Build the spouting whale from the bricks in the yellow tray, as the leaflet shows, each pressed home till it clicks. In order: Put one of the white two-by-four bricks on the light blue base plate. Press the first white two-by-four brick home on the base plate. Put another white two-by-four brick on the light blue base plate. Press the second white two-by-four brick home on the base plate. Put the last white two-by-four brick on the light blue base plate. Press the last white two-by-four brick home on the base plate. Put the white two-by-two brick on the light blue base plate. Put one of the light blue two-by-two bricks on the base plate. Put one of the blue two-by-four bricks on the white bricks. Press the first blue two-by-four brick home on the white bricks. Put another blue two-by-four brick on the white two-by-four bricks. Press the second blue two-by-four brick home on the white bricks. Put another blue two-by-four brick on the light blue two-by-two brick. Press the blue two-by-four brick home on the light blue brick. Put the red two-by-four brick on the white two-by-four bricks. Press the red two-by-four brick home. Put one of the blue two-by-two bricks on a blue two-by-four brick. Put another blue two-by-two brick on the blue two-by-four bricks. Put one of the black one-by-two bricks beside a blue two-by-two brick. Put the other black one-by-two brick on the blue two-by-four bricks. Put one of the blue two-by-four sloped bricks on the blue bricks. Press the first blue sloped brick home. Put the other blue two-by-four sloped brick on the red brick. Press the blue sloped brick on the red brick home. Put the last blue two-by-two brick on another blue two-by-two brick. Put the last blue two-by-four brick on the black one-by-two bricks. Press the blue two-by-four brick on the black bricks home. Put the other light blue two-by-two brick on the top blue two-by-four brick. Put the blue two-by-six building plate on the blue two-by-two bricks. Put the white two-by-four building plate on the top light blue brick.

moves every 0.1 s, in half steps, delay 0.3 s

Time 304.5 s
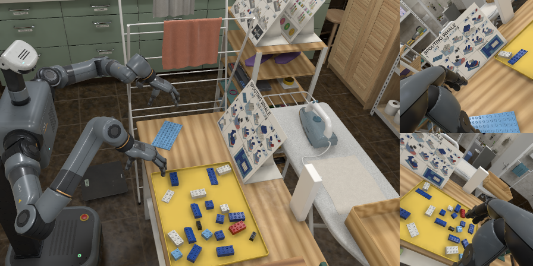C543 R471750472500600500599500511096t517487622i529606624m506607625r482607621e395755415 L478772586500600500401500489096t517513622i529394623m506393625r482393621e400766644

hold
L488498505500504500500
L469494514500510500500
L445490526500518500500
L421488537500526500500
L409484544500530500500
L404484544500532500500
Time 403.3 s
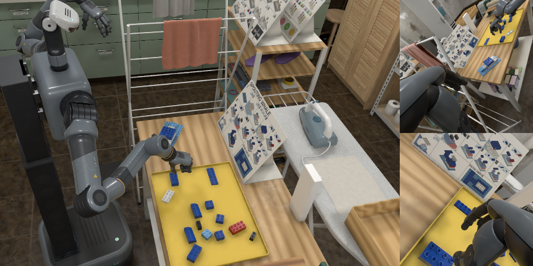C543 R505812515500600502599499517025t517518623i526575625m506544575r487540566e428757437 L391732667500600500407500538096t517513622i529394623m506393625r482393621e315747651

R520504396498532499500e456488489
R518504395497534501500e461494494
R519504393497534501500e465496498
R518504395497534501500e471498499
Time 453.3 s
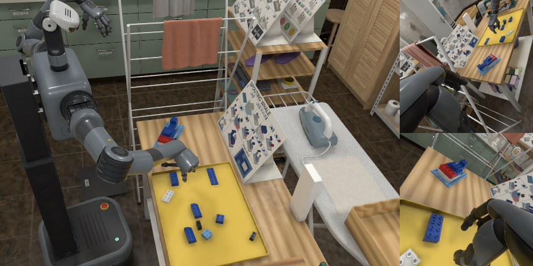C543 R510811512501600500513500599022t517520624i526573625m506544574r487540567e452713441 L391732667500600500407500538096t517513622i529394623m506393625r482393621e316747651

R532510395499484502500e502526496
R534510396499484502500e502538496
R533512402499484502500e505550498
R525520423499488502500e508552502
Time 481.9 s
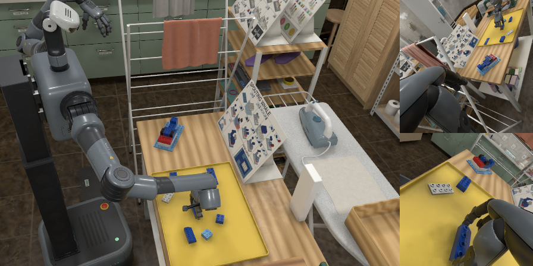C543 R520821486500600500480500598038t515508623i527581625m506544569r487540560e453734440 L392732667500600500407500538096t517513622i529394623m506393625r482393621e316747651

R472478598500476500500m500500497e522508515
R471484599500476500500r500501499e522522518
R469486599502476501500e525530521
R469488599502476501500
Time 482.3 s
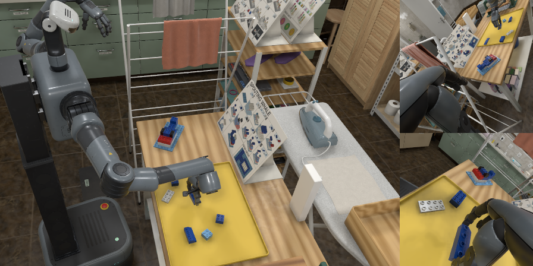C543 R515814501500600500468500595039t515507623i527580625m506544566r487541558e455732442 L391732667500600500407500538096t517513622i529394623m506393625r482393621e316747651

R471486599500476500500
R471486599500476500500t504521499m500501499r500501499
R469486599503476499500
R468484600503474499500
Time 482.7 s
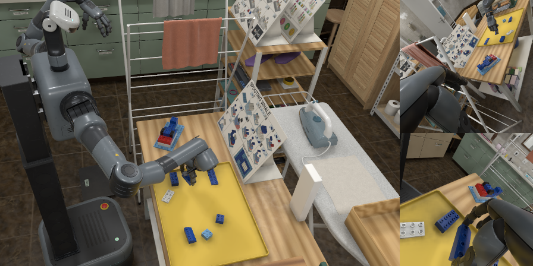C543 R508810526500600500448500586039t515507623i527580625m506544564r487542557e462740448 L391732667500600500407500538096t517513622i529394623m506393625r482393621e316747651

R469484599500474500500
R469488599500476500500e542528568
R469490599500476500500
R471490599500476500500
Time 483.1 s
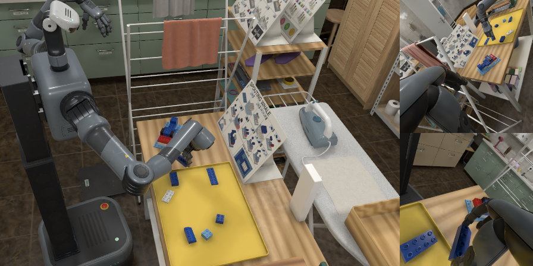C543 R502808545500600500435500576039t516507624i527580625m506545563r486543556e470749460 L391732667500600500407500538096t517513622i529394623m506393625r482393621e316747651

R469492599503476499500
R469496599503476499500
R469498599500476500500
R469500599500476500500
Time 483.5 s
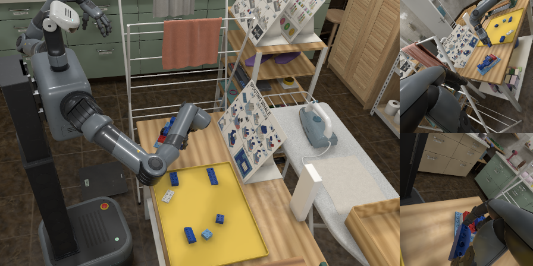C543 R495805570500600500420500560039t516507624i527580625m506545563r486543556e479755478 L392732667500600500407500538096t517513622i529394623m506393625r482393621e316747651

R472502593501478498500
R478510572501482498500
R484516546503488499500
R492512521
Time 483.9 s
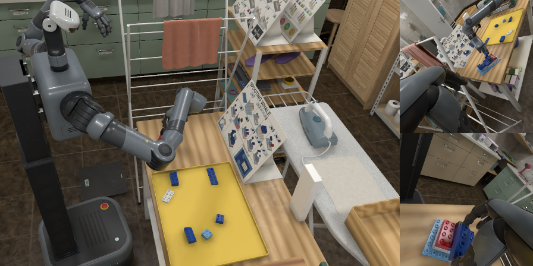C543 R488806591500600500410500545039t516507624i527580625m506545563r486543556e483757501 L392732667500600500407500538096t517513622i529394623m506393625r482393621e316747651

hold
R501500498500500500500
R501500498
hold
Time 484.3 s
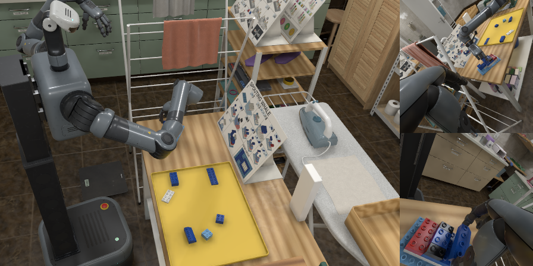C543 R486808598500600500408500540039t516507624i527580625m506545563r486543556e482758508 L391732667500600500407500538096t517513622i529394623m506393625r482393621e316747651

hold
R498504499498502499500
R494510499497502501500
R494516499
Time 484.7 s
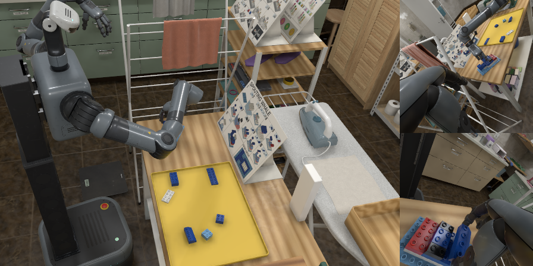C543 R486808598500600500408500539039t516507624i527580625m506545563r486543556e482758508 L392732667500600500407500538096t517513622i529394623m506393625r482393621e316747651

R498522499
R499520497
R498516495
R498512495
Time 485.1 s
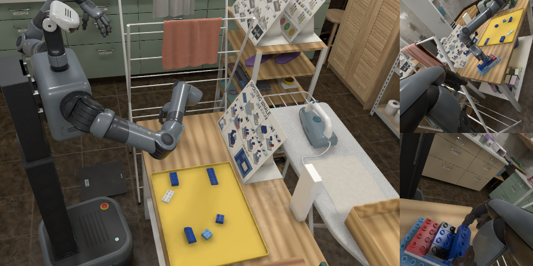C543 R485811597500600499408500540039t516507624i527580625m506545563r486543556e482759508 L391732667500600500407500538096t517513622i529394623m506393625r482393621e316747651

R499510497e503496499
R500508500498500499500
R500508500
R500512500
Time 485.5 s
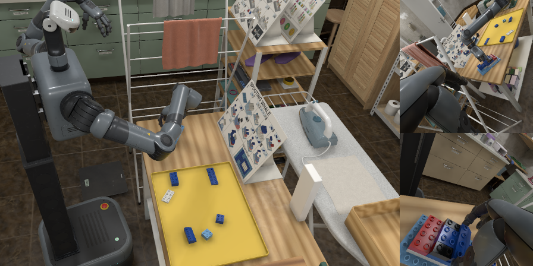C543 R485814597500600499408500540039t516507624i527580625m506545563r486543556e481760507 L392732667500600500407500538096t517513622i529394623m506393625r482393621e316747651

R500516500t504521499
hold
hold
hold
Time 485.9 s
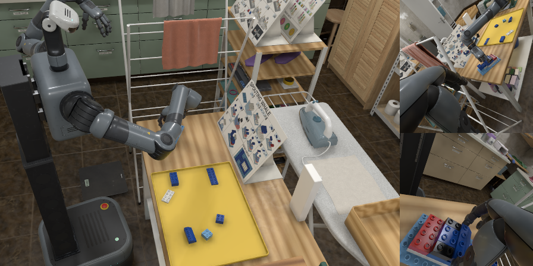C543 R485815597501600499408501540039t516507624i527580625m506545563r486543556e482760508 L391732667500600500407500538096t517513622i529394623m506393625r482393621e316747651

R501506498t504524498i498480497
R501498498t504525498
R503498499i498479496
hold
R501500498
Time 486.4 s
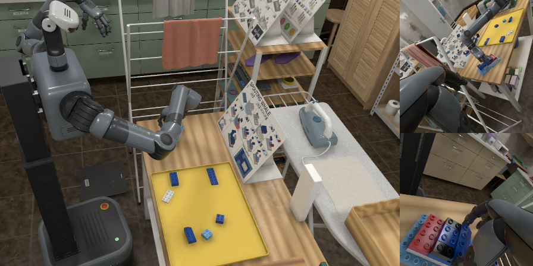C543 R485815597501600498408501540039t516507624i527580625m506545563r486543556e482760508 L391732667500600500407500538096t517513622i529394623m506393625r482393621e316747651

R498504499
R500506500
R500510500
R500514500
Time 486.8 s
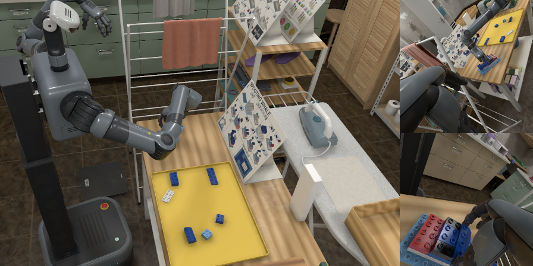C543 R485815597500600498408501540039t516507624i527580625m506545563r486543556e482760508 L391732667500600500407500538096t517513622i529394623m506393625r482393621e316747651

R500516500
R500516500
hold
hold
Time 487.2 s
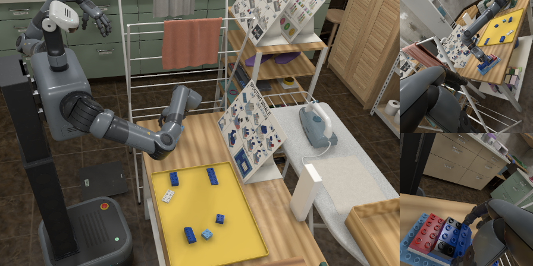C543 R485815597500600499408501540039t517507624i527580625m506545563r486543556e481760508 L391732667500600500407500538096t517513622i529394623m506393625r482393621e316747651

R500508500t502512500i499489499
R500500500t499500500i500499500
R500498500t500499500i500501500
R500496500t500499500i500501500
R500486500t500499500i500502500
R498476499t500498500i500502500
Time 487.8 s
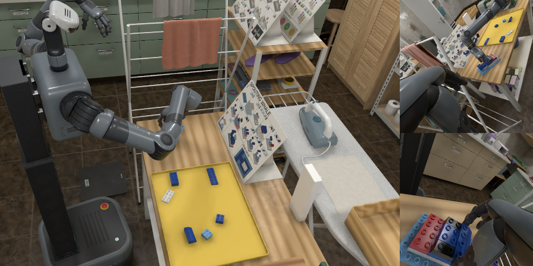C543 R485815597500600498408501540042t516505624i527582625m506545563r486543556e481760508 L392732667500600500407500538096t517513622i529394623m506393625r482393621e316747651

R495470502t500497500i500503500
R488470505502500501500t501499500i501505500m500499504r500499504
R471480514503500504500t501501500m500500506r500497506
R455494523504500504500m500500506r500497507
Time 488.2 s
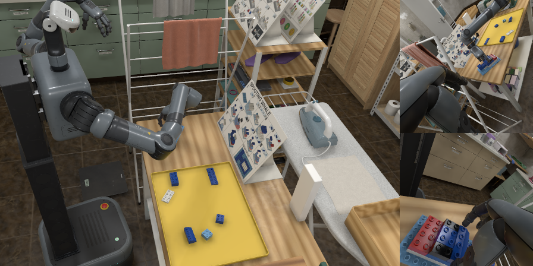C543 R485811597500600498408501540045t516503624i527584625m506545563r486543556e482759507 L391732667500600500407500538096t517513622i529394623m506393625r482393621e316747651

R463506517503500504500m500500506r500499505
R479510510t500501500m500499505r500500504
R491516505m500499504
R498520499r500500502
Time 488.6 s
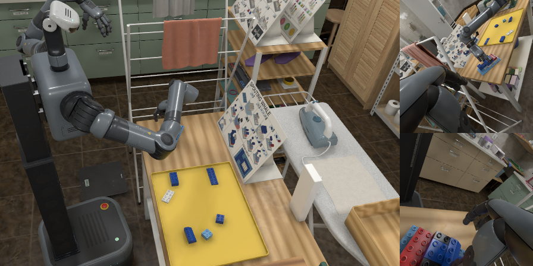C543 R477808600498600501408498540046t517503624i527588625m506544571r487540564e481760508 L391732667500600500407500538096t517513622i529394623m506393625r482393621e316747651

R503524499m500500501
R504526500
R505534498
R506536496501500503500
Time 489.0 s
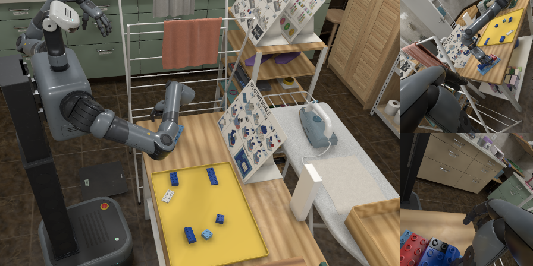C543 R476811601498600501409498540045t517504624i527588625m506543575r487540566e481761509 L391732667500600500407500538096t517513622i529394623m506393625r482393621e316747651

hold
hold
R504510497
R501486498t498498500i500502500
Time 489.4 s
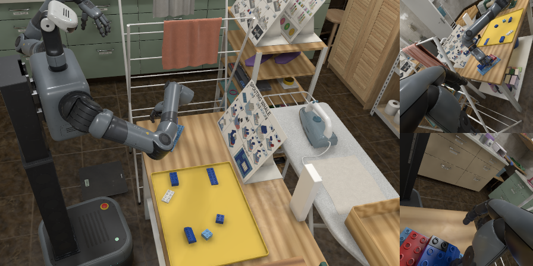C543 R476812602501600501409500540046t518504623i527588625m506544575r487540567e480761509 L390732667500600500407500538096t517513622i529394623m506393625r482393621e316747651

R503468495503506508500t499497500
R506458483502514505500t500498500i500502500
R513470460501532503500
R522486442499548502500e494496403
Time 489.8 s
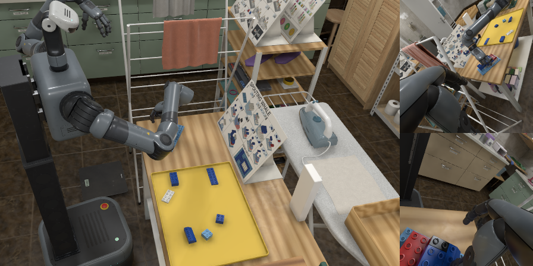C543 R477809601499600500409499542047t516503623i527590625m506544575r487540567e481761508 L392733667500600500407500538096t517513622i529394623m506393625r482393621e316747651

R529498432499554502500
R531502433499556502500
R528504434499556502500
R527504433497556501500
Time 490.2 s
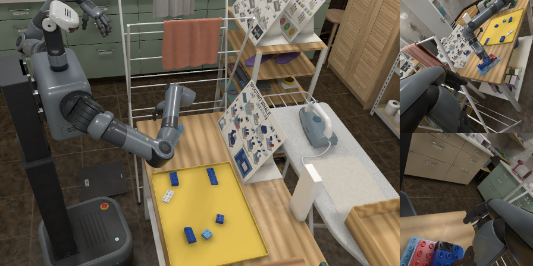C543 R480805592498600501424498565049t516502623i528591625m506544575r487540567e480760490 L391732667500600500407500538096t517513622i529394623m506393625r482393621e316747651

R527504433498556499500
R527504433498556499500
R525504432499556502500
R525506432499556502500
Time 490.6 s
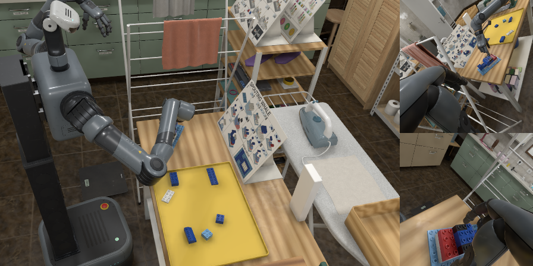C543 R486806577498600501459498591049t516502623i528591625m506544575r487540567e472757468 L392732667500600500407500538096t517513622i529394623m506393625r482393621e316747651

R523506431498556499500
R521504430498556499500
R520504432497556501500
R520506432497556501500
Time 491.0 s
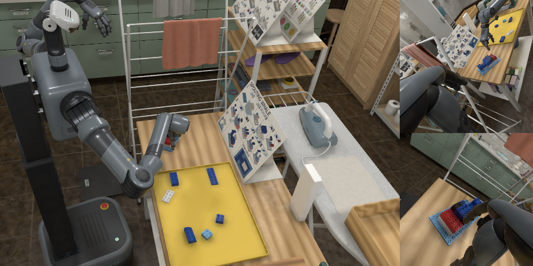C543 R492807561498600501501499600049t516502623i528591625m506544575r487540567e461751452 L392732667500600500407500538096t517513622i529394623m506393625r482393621e316747651

R518506431498556499500
R517506430498556499500
R518506431498556499500
R519506429497556501500
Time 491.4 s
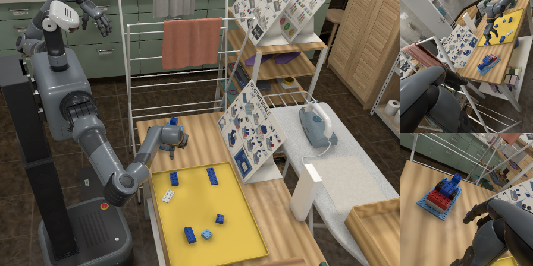C543 R497808546498600501543500590049t516502623i528591625m506544575r487540567e449746441 L391732667500600500407500538096t517513622i529394623m506393625r482393621e316747651

R519508429497558501500
R519508429497558501500
R519506429497556501500
R518506428496556498500
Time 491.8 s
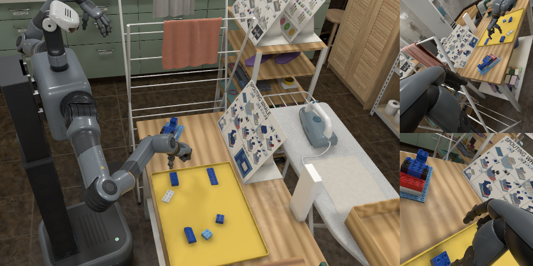C543 R501809529498600501580500560049t516502623i528591625m506544575r487540567e436748436 L391732667500600500407500538096t517513622i529394623m506393625r482393621e316747651

R515508429496558498500
R515508429497558501500
R513508428497558501500
R511508428497558501500
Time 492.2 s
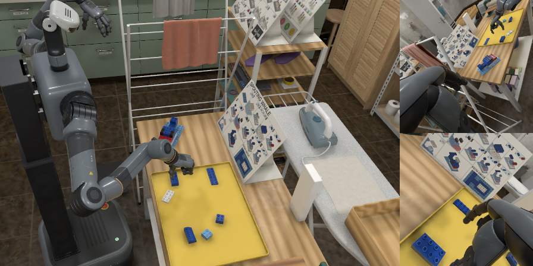C543 R505810513500600501598500520049t516502623i528591625m506544575r487540567e425754436 L391732667500600500407500538096t517513622i529394623m506393625r482393621e316747651

R511508428497556501500
R513506428497558501500
R510508429497558501500e495526515
R510508429497558501500e498522513
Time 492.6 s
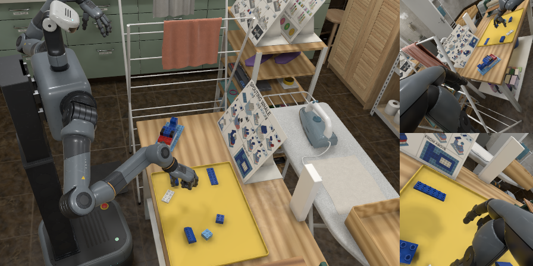C543 R508811497500600501597500477049t516502623i528591625m506544575r487540567e418760438 L391732667500600500407500538096t517513622i529394623m506393625r482393621e316747651

R509506428499556502500
R507506428499556502500
R506508429499558502500
R506508429499558502500
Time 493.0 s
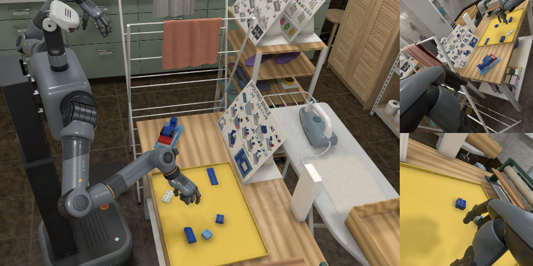C543 R510812483500600501581500442049t516502623i528591625m506544575r487540567e417765441 L391732667500600500407500538096t517513622i529394623m506393625r482393621e316747651

R506510429499556502500e517522520
R507512432499554502500e521518517
R504518446497542501500
R502522465499528502500
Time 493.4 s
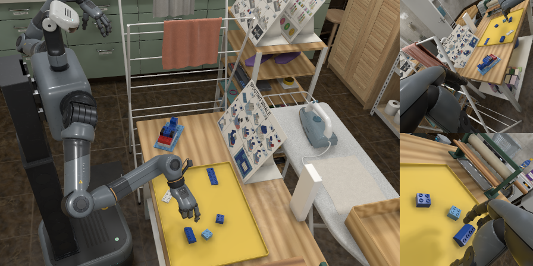C543 R511813467501600501549500413049t516502623i528591625m506544575r487540567e418771445 L391732667500600500407500538096t517513622i529394623m506393625r482393621e316747651

R499514484499516502500
R499506497
hold
R500500500
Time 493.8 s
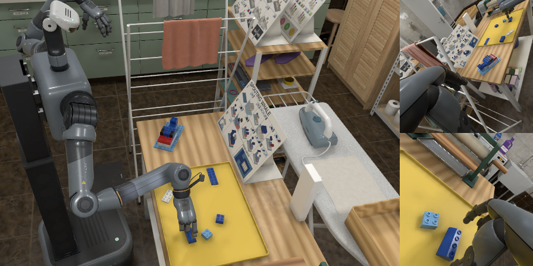C543 R512816456500600500522500402049t516502623i528591625m506544575r487540567e421774448 L392732667500600500407500538096t517513622i529394623m506393625r482393621e316747651

R502502501
R504512502
R504524502
R502530501
